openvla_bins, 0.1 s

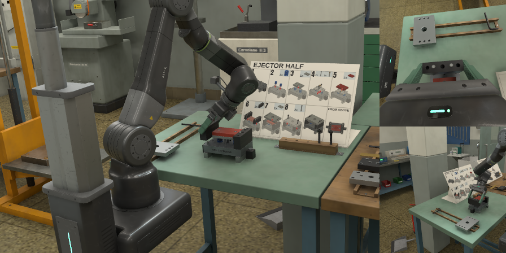R 69 -3 1737, -50 65 57, 52 -31 80, 96. Base. Camera 652, -8 -95 -31

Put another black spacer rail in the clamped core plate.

131 130 127 128 128 128 199 128 128 128
